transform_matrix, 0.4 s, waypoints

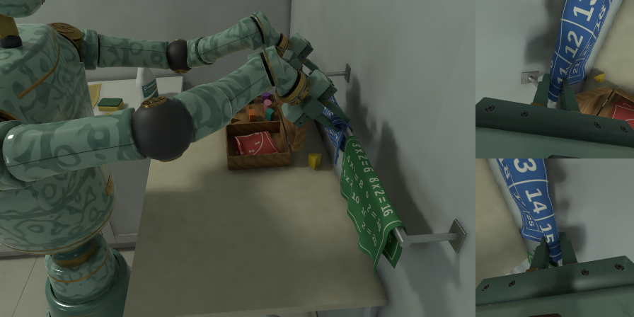R 701 -64 337, 77 0 -64, 64 -1 77, 19. L 701 145 339, 76 -2 -65, -65 1 -76, 18. Base. Camera 437 -788 805, 4 80 -60, 100 -8 -4
right matrix: 0.004 0.643 0.766 0.701 1.000 -0.006 0.000 -0.064 0.005 0.766 -0.643 0.337; gripper: 0.019
left matrix: -0.019 -0.645 0.764 0.701 -1.000 0.009 -0.017 0.145 0.004 -0.764 -0.645 0.339; gripper: 0.018
base: 0.000 0.000 0.000

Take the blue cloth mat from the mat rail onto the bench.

right matrix: 0.005 0.643 0.766 0.695 1.000 -0.007 -0.001 -0.064 0.005 0.766 -0.643 0.342; gripper: 0.014
left matrix: -0.019 -0.645 0.764 0.696 -1.000 0.010 -0.017 0.145 0.003 -0.764 -0.645 0.344; gripper: 0.012
